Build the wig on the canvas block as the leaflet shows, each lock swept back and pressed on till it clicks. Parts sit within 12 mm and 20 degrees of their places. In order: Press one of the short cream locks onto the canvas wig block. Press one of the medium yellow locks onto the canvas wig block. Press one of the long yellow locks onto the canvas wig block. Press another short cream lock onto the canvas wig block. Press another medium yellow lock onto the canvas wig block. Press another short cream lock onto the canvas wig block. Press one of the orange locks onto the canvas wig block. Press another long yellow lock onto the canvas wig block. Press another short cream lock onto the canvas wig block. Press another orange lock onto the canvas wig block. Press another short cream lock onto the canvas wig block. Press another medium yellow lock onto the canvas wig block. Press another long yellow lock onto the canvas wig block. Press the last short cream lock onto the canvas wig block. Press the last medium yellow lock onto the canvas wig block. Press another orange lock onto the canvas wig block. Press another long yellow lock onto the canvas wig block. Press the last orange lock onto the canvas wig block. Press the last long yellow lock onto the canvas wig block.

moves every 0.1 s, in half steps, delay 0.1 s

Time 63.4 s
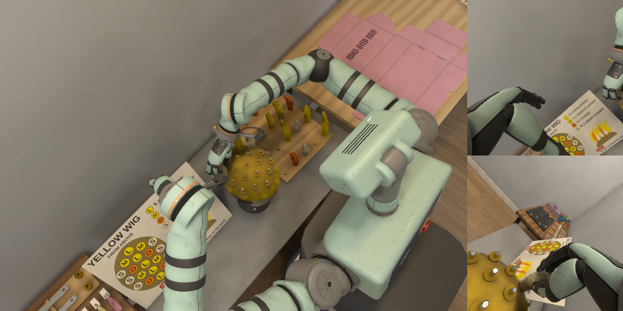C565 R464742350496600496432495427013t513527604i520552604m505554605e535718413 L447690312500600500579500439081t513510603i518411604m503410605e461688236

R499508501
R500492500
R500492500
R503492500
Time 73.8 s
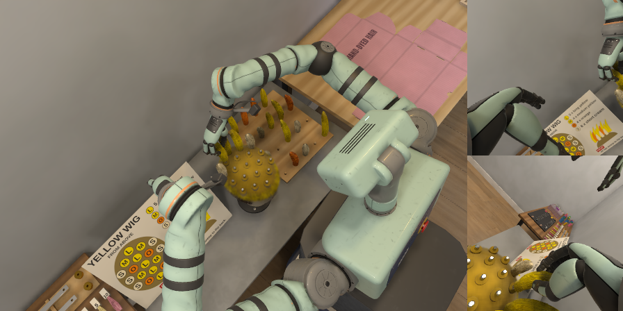C565 R464730360503600496435499424012t513529603i520552605m504554605e537711414 L447690312500600500579500439081t513510603i518411604m503410605e462687236

R504500498497502500500
R504502498493504499500
R503506500
R503508500
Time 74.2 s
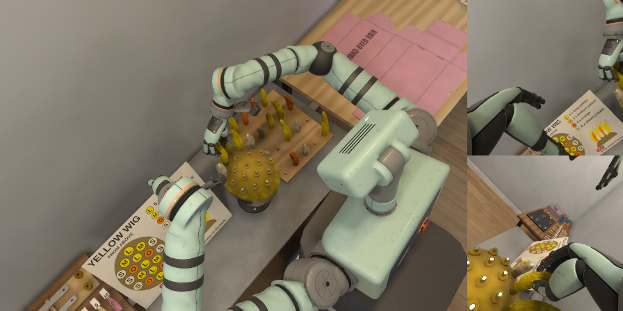C565 R464731360504600493433497425012t513529603i520552605m504554605e537712414 L447690312500600500579500439081t513510603i518411604m503410605e462687236

R503510500
R503510500
hold
hold
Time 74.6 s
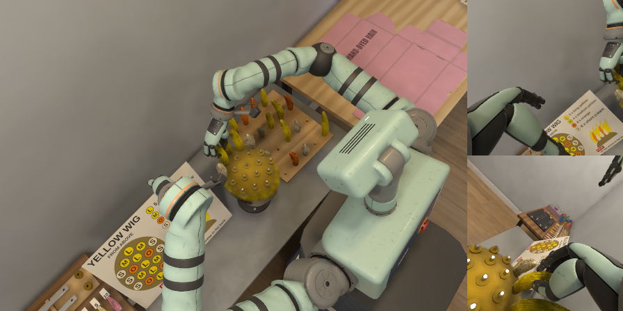C565 R464734360504600493433497425012t513529603i520552605m504554605e537714415 L447690312500600500579500439081t513510603i518411604m503410605e462687236

hold
hold
hold
R504496498
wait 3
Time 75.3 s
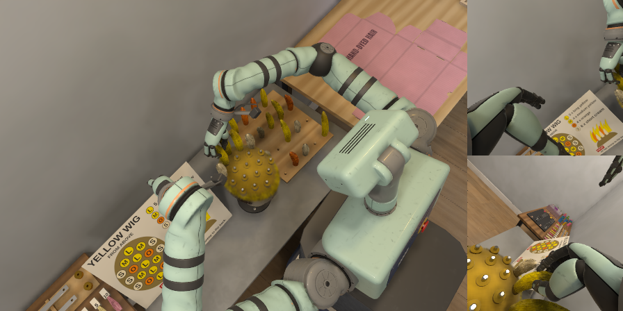C565 R464734359504600493433497425012t513529603i520552605m504554605e537713415 L447690312500600500579500439081t513510603i518411604m503410605e462687236

R503506500t500517494i499494499m500487494
R503514500t500518493i498494498
R504516501t500519492i498493498m500486493
R504518501t501521491i499493498m500485493
R503524500t502524489i499492497m500484492
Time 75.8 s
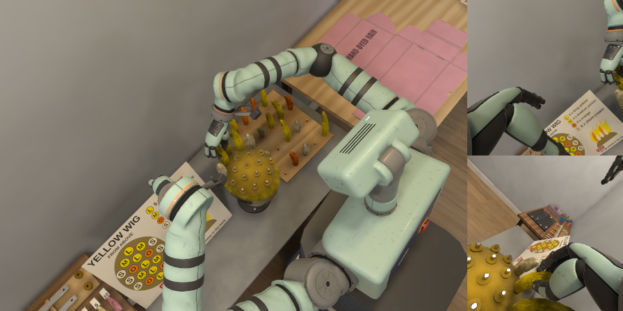C565 R464735360503600493433497426012t513528603i519552605m504554604e537715415 L447689312500600500579500439081t513510603i518411604m503410605e462687236

R503528500t503527488i499488496m500485494
Rt503528487i498487495m500484493
hold
hold
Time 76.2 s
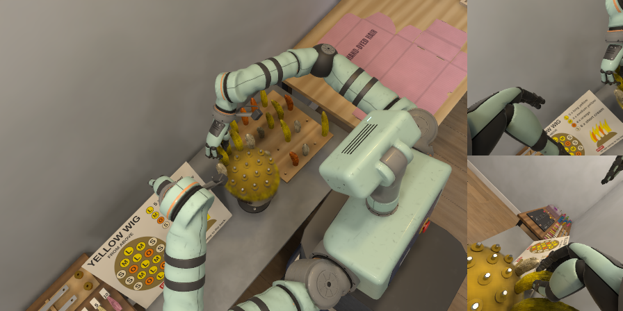C565 R464736359502600493433496426011t513529603i520551604m505554604e537716415 L447690312500600500579500439081t513510603i518411604m503410605e462687236

R500526500501500499500
hold
hold
R503506500
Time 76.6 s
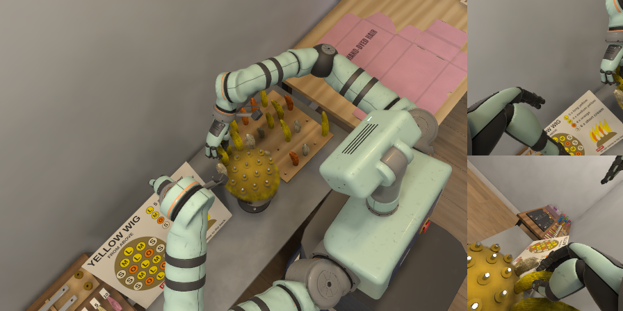C565 R464736360502600493433496426011t514529603i520551604m505554604e537716415 L447689312500600500579500439081t513510603i518411604m503410605e461687236

R503490500t502525489i498489496m499485495
R501490499
Rt502523490i498491497m499486494
R504492498m500488494
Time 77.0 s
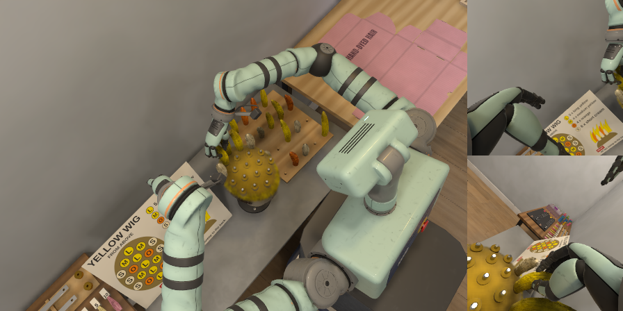C565 R464735360503600493433497426011t514528604i520550604m505553605e537715415 L447690312500600500579500439081t513510603i518411604m503410605e462687236

hold
Rt502523490i499492497
R503492500
R503490500
Rt501522491
hold
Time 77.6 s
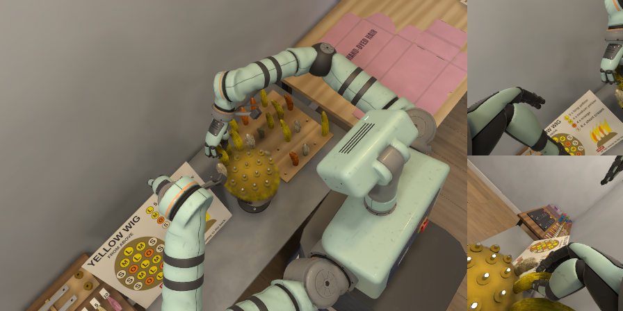C565 R464735360503600493433497426011t514528604i519550604m505553605e537714415 L447690312500600500579500439081t513510603i518411604m503410605e462687236

Ri498493497
hold
Rt501517494i499495498m500491496
Rt500506499i500498500m500497499
Rt500499500i501500500m500501500
Ri500501500m500501500
Rt500499499i500503500m500502500
R503498500t500498499i500504500m500503499
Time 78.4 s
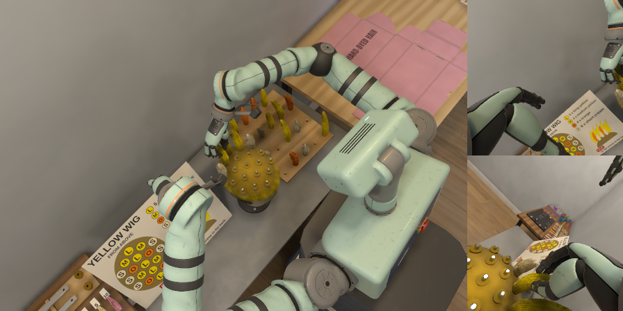C565 R464734360503600493433497426014t514526604i520551604m506555606e537714415 L447690311500600500579500439081t513510603i518411604m503410605e462687236

R503498500i500501500m500502500
Rm500501500
R506496500t500496500i500502500m500501500
R515492493t499496501i500504501
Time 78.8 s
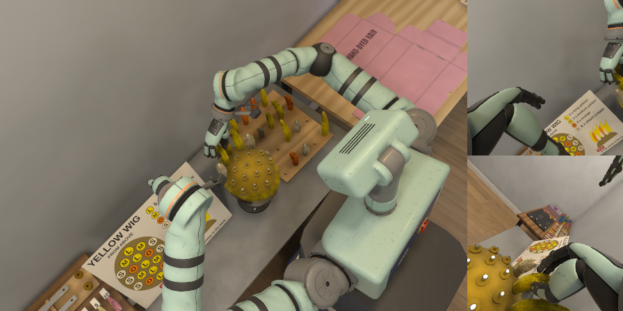C565 R464734359503600493433497426018t514525603i520553604m506557606e537714415 L447690312500600500579500439081t513510603i518411604m503410605e462687236

R527486487
R544484489i500503501
R562484493
R582492507500498500500
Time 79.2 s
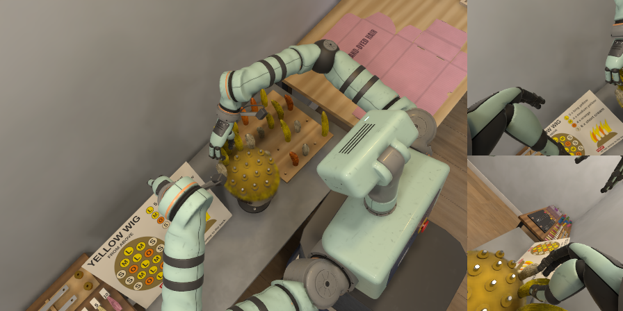C565 R471732357503600493433497426024t513521604i520557605m506558605e542712419 L447690311500600500579500439081t513510603i518411604m503410605e462687236

R595502522500496500500t500498500i500502500m500502500
R594520538500490500500
R587536548501484499500
R573552554501482499500i500501500
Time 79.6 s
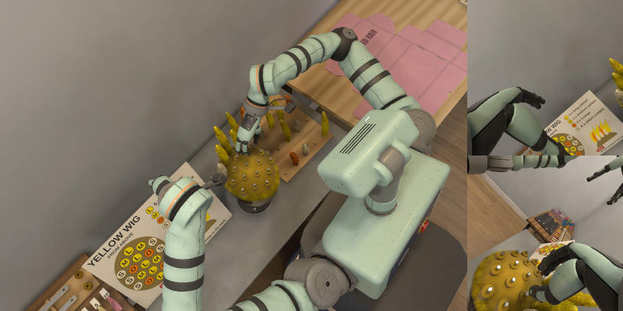C565 R490734364502600494437496422027t513519604i520559605m506559605e558716430 L447690312500600500579500439081t513510603i518411604m503410605e462687236

R558566555503480500500
R539578554504478501500
R525584552504476501500
R511590549504478501500
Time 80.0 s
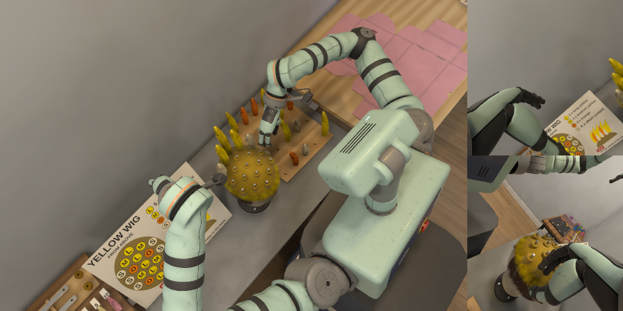C565 R500750376501600496450497414028t513519604i520560606m506559605e570729435 L447690312500600500579500439081t513510603i518411604m503410605e462687236

R498592545504478501500
R487594537504480501500
R478592532504482501500
R477586527504486501500
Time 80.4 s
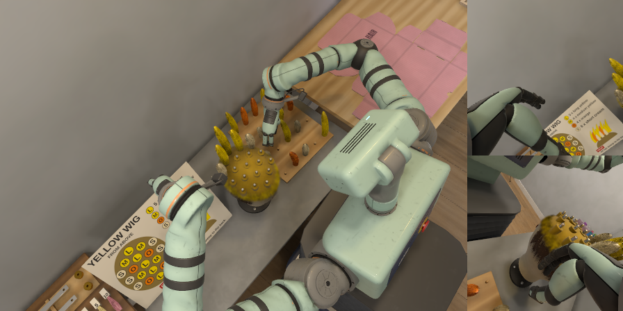C565 R498771385501600499464499407028t513519604i520560606m506559605e570742433 L447690312500600500579500439081t513510603i518411604m503410605e462687236

R478576520504492501500
R485556510503496500500
R490534504
R496516502
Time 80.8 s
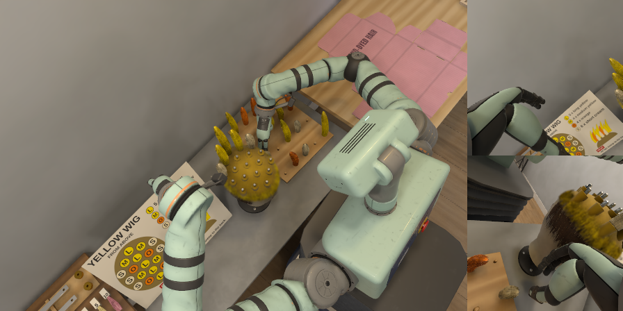C565 R494786389501600500470500405028t513519604i520560606m506559605e567749431 L447690312500600500579500439081t513510603i518411604m503410605e462687236

hold
hold
hold
hold
hold
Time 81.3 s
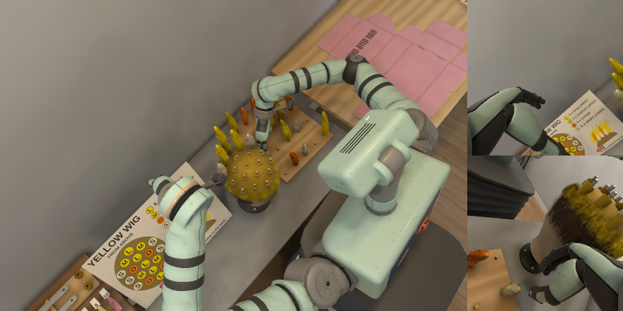C565 R493788389501600501470501405028t513519604i520560606m506559605e567750430 L447690312500600500579500439081t513510603i518411604m503410605e462687236

R501496499
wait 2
R501508501
R501522501499502501500
R504538501499504501500
R506552503500506500500
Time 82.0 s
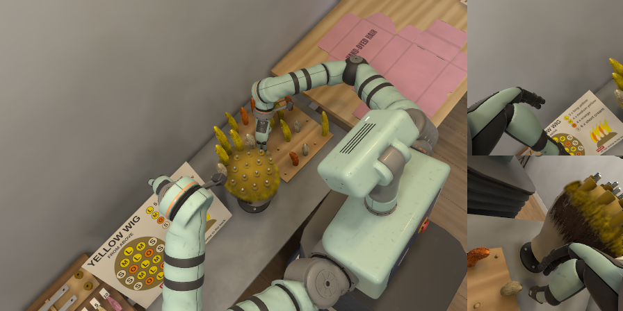C565 R493791389500600500469500405028t513519604i520560606m506559605e568753430 L447690312500600500579500439081t513510603i518411604m503410605e462687236

R506562503501508501500
R506562500501508501500t500503500i500497500m500497500
R507552498t500504499m500498499
R507536496t501512497i499494498m500495498
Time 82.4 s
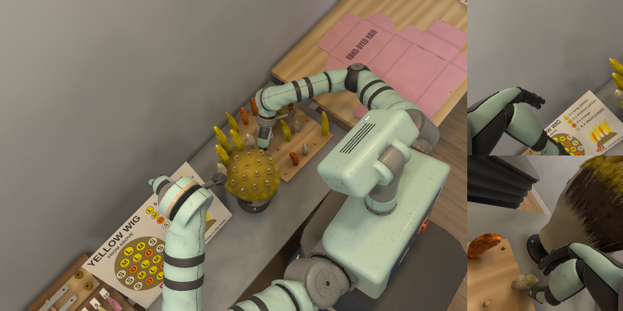C565 R494805390500600500464500407025t513520604i520558606m506558605e571761427 L447690312500600500579500439081t513510603i518411604m503410605e462687236

R506518497t500501500i500499500m500499500
Rt500507499i500496499m500496499
Rt501513496i499492498m499493498
Rt502519493i499490497m499491497
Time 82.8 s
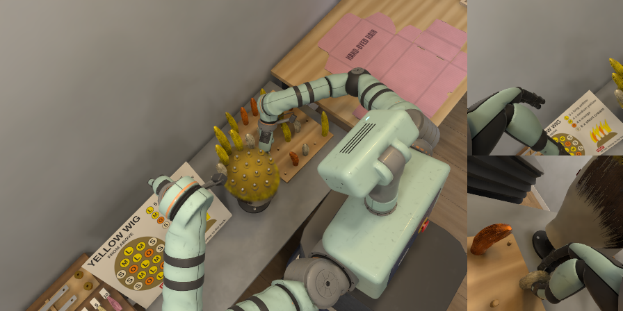C565 R494809389500600500464500407016t513526603i520555605m506555604e571762427 L447690312500600500579500439081t513510603i518411604m503410605e462687236

hold
R503496500t502518493i498489497m500490496
R503484500i498489497m500489496
R501466499
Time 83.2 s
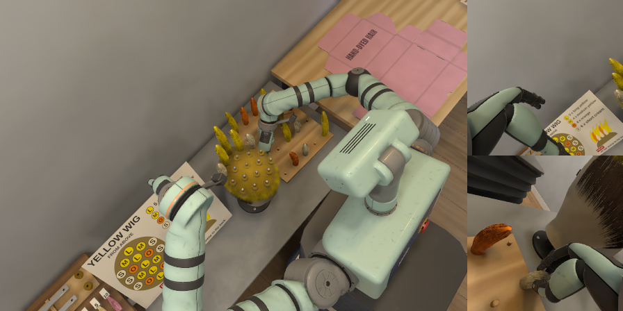C565 R495808390500600500464500407013t513528603i520553605m505554604e571761427 L447690312500600500579500439081t513510603i518411604m503410605e462687236

R503440500t502519493m500489496
R504420501
R506404500497504500500
R508394497497510500500
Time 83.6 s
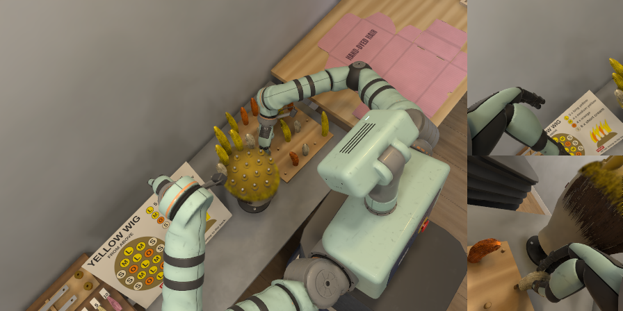C565 R495795390500600501464500407013t513528603i520552605m505554605e571752431 L447690312500600500579500439081t513510603i518411604m503410605e462687236

R510392496499514499500
R513392493499518499500
R512392487499520499500
R514394480499522499500t501520492i498489496m499488495
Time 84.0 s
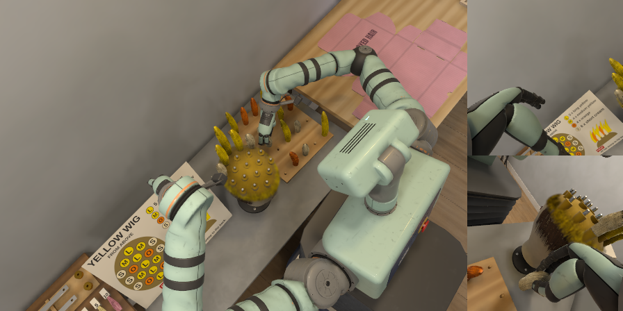C565 R497771389500600500453500412013t513528603i520552605m505554605e573738435 L447690312500600500579500439081t513510603i518411604m503410605e462687236

R511398469497522500500
R505402457499520501500
R496406446500518500500
R487414438499514499500
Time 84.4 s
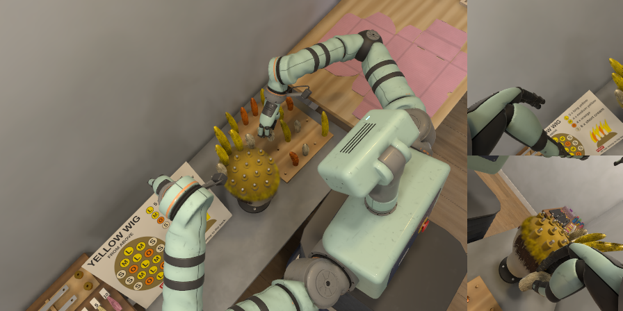C565 R498749381500600499439499421012t513528603i519552605m504554605e570724435 L447690312500600500579500439081t513510603i518411604m503410605e462687236

R479426435499508499500
R473440441
R472466460499502501500
R477492478
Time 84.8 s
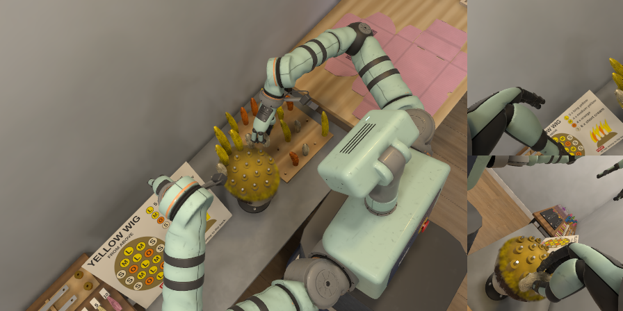C565 R493735368501600499435500424012t513528603i519552605m504554605e559714430 L447690312500600500579500439081t513510603i518411604m503410605e462687236

R489500492
hold
hold
hold
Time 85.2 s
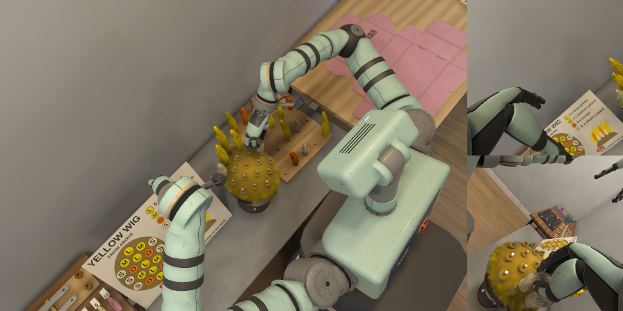C565 R491735366500600499435499424012t513528603i519552605m504554605e558714429 L447690312500600500579500439081t513510603i518411604m503410605e462687236

hold
hold
Ri499490497
hold
hold
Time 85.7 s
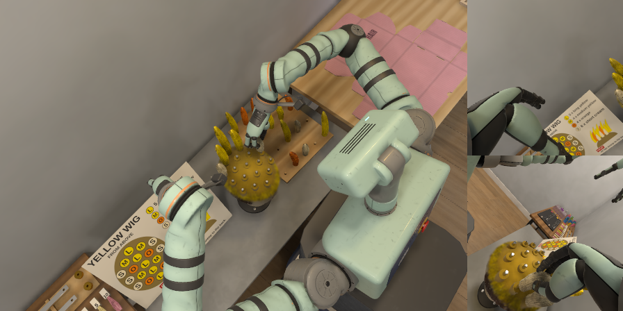C565 R491735366500600498435499424012t513528603i520551605m504554605e558714429 L447690312500600500579500439081t513510603i518411604m503410605e462687236

R506502500497498503500
R506506500494496506500
R503508500
R503510500499498501500
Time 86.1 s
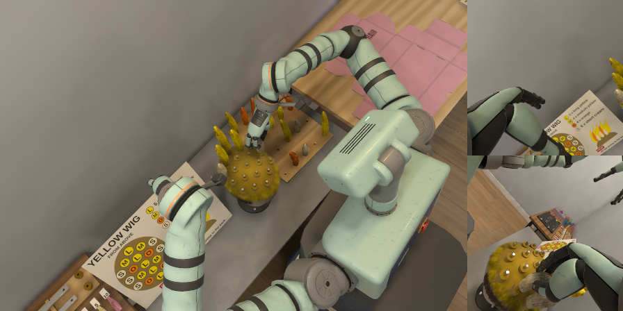C565 R491737366498600496436496423012t513528603i520551605m504554605e559717430 L447690312500600500579500439081t513510603i518411604m503410605e462687236

R503510500
R503510500
hold
hold
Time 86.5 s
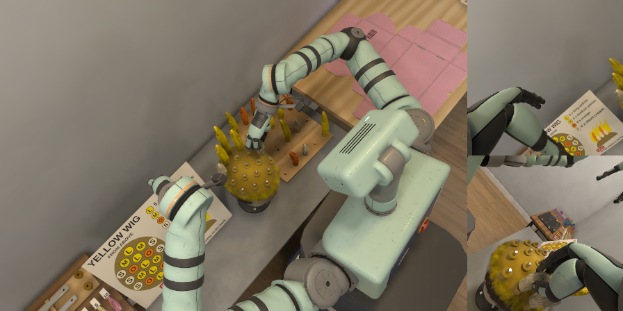C565 R491739366498600496436495423012t513528603i520551605m504554605e559719431 L447690312500600500579500439081t513510603i518411604m503410605e462687236

hold
R503506500m500487494
R501514499
R503516500
R503522500
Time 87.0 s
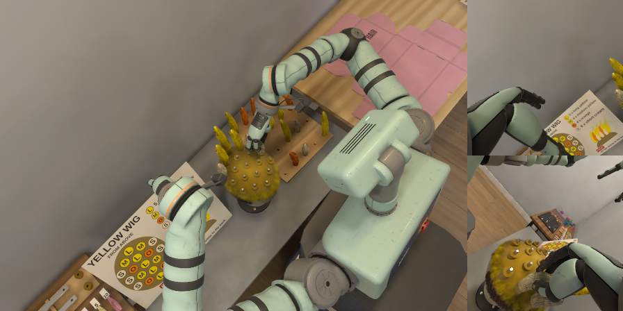C565 R491740366497600495436495423012t513528603i520551605m505554605e559720431 L447689312500600500579500439081t513510603i518411604m503410605e462687236

R501528501t503521491i498490496m500488495
R501532501
R501530501
hold
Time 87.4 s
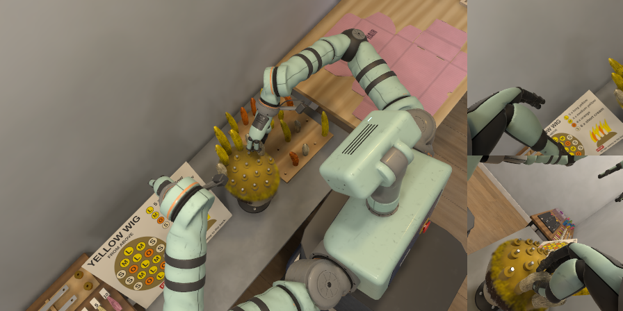C565 R491741366497600495436494423012t512528603i520551604m505554604e559721431 L447690311500600500579500439081t513510603i518411604m503410605e461687236

R501530501500500497500
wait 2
R501510501
R501492501
R500492500
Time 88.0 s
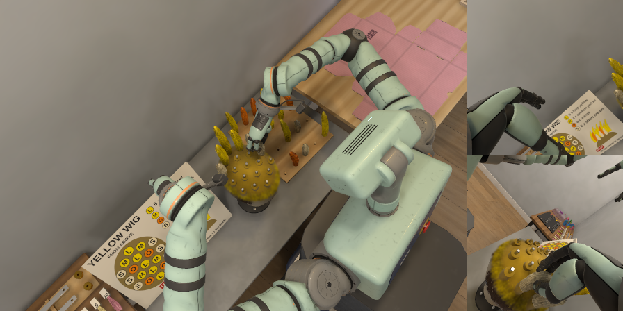C565 R491740366498600495436495423012t512528603i520551604m505554605e559720431 L447690312500600500579500439081t513510603i518411604m503410605e461688236

R503494500t502520493
hold
hold
Rt501515495i499493498m500491497
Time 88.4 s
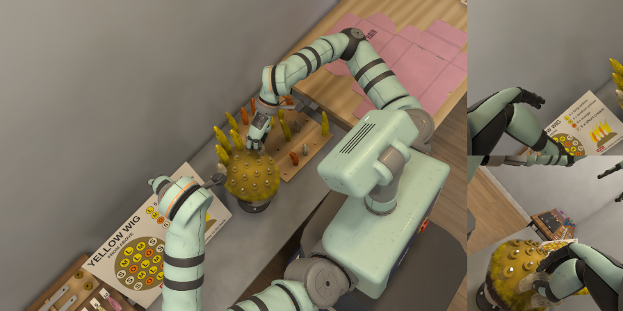C565 R491740366498600495436495423012t513528603i520551604m505554605e559720431 L447689312500600500579500439081t513510603i518411604m503410605e462687236

Rt501505498i500498499m500497499
Rt500500499i500501500m500501500
Rt500499500i500502500
Rt500499500m500501500
hold
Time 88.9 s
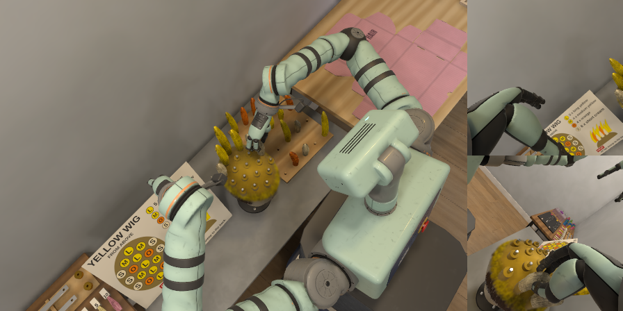C565 R491740366498600495436495423016t513526604i520553605m505556606e559719431 L447690312500600500579500439081t513510603i518411604m503410605e462687236

R501496501t500498500i500502500m500503500
R500484503
R502472510m500501500
R506468528t500498500i500502500
R510474548t500497500
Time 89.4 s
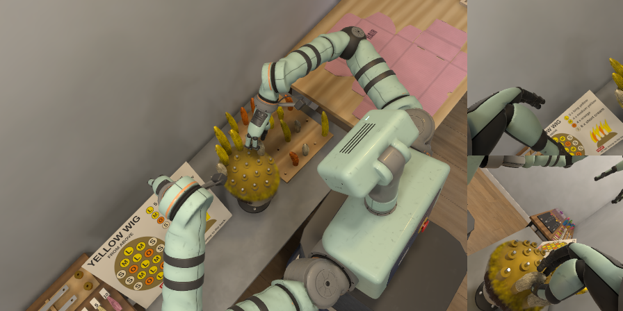C565 R491736368498600495436495423020t513524604i520555605m505558606e560717431 L447690312500600500579500439081t513510603i518411604m503410605e462687236

R509498572500502500500t500497501i500502501
R505528590500504500500t500496501i500503501m500502500
R499546593500510500500i500503500
R492556589501514501500
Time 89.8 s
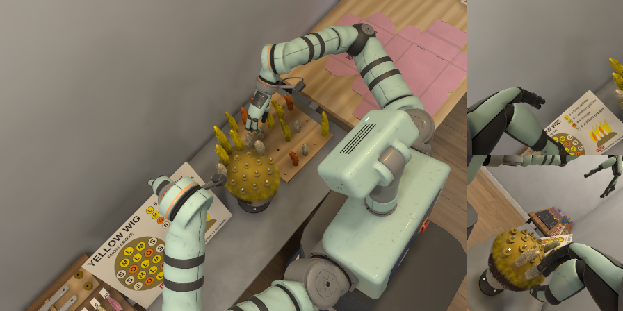C565 R491738384498600495434495425026t512520604i520558606m505559606e569722434 L447690312500600500579500439081t513510603i518411604m503410605e462687236

R486564584503516500500
R485566580503518500500
R482568577503520500500
R478570575503520500500
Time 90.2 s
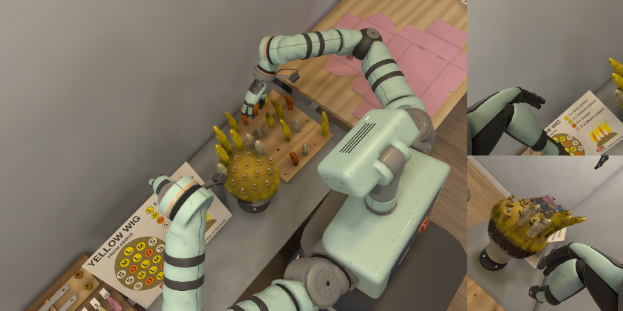C565 R487753403497600496425495434028t512519604i520560605m505560606e574730436 L447690312500600500579500439081t513510603i518411604m503410605e462687236

R475570573501520501500
R472572570501520501500
R470574569503520500500
R470574566503518500500
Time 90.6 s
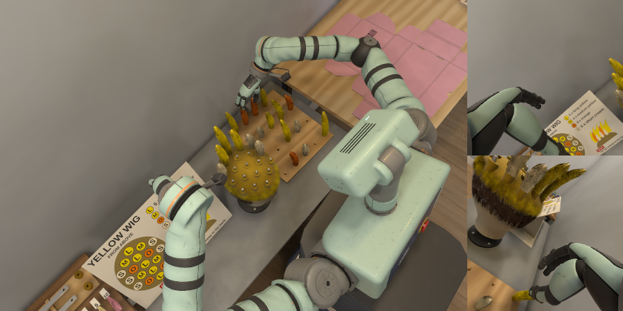C565 R481769419497600497416496445028t512519604i520560605m505560606e572739434 L447690312500600500579500439081t513510603i518411604m503410605e462687236

R470570557501514501500
R474564547501510501500
R481548532
R488532516
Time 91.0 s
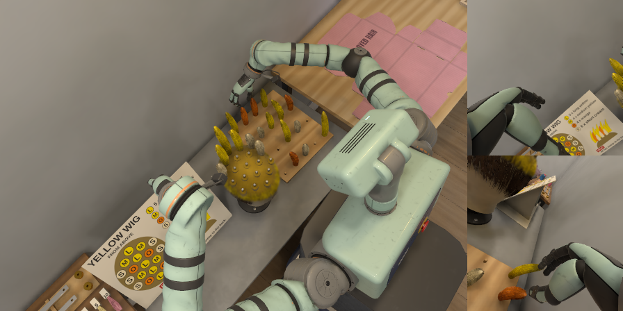C565 R475785431497600497412496453028t512519604i520560605m505560606e566746431 L447690312500600500579500439081t513510603i518411604m503410605e462687236

R496514504
R500502500
R501496499501500501500
hold
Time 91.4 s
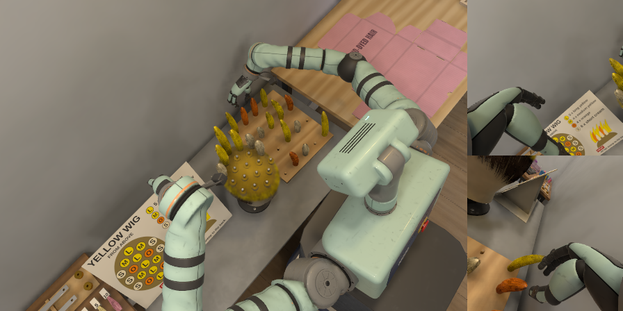C565 R473788433497600498412496453028t512519604i520560605m505560606e565747431 L447690312500600500579500439081t513510603i518411604m503410605e462687236

R501500499
R503512497
R503526497
R503546494500502500500
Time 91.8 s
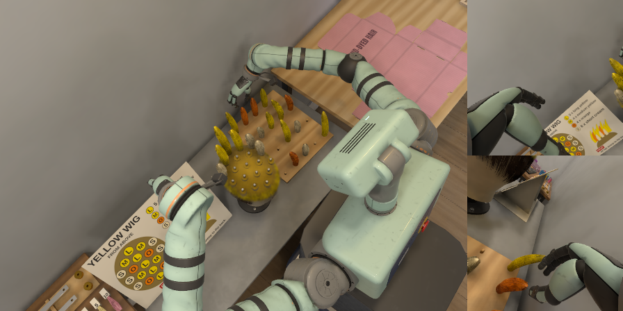C565 R473790433496600498412496453028t512519604i520560605m505560606e565749430 L447690312500600500579500439081t513510603i518411604m503410605e462687236

R504560493500504500500t500503500i500498500m500497499
R507556490t500504499i499499500m500498499
R508542486t501511497i499496499m500494498
R504522490501500501500t501500500i500499500m501500500
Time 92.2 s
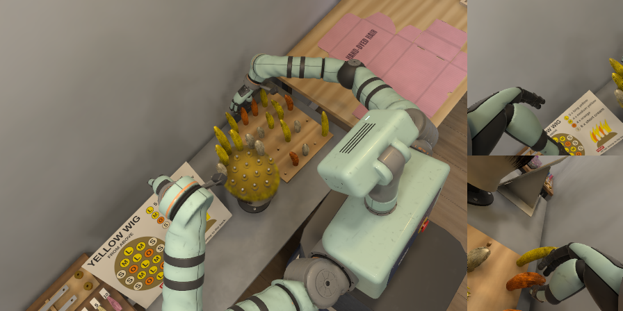C565 R474802431496600498411496455023t513522604i520559605m505558605e566755428 L447690312500600500579500439081t513510603i518411604m503410605e462687236

Rt501506499i500497500m500497500
Rt501513496i499493498m500494498
Rt502521492i499489497m499490496
Rt501518493
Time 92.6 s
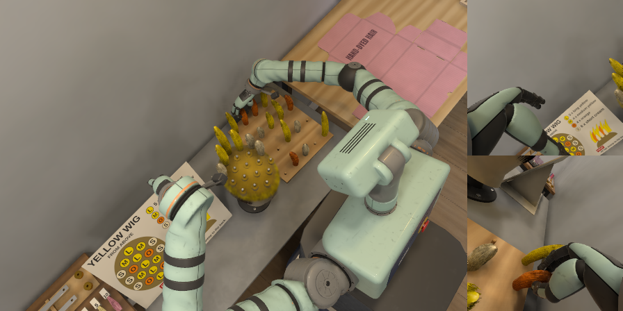C565 R474805430496600498411496455014t514529603i520555604m505555604e567756428 L447690312500600500579500439081t513510603i518411604m503410605e462687236

R504494498m500490496
R504482498i498490497m500489496
R503466497t501517493
R507444493t501518493
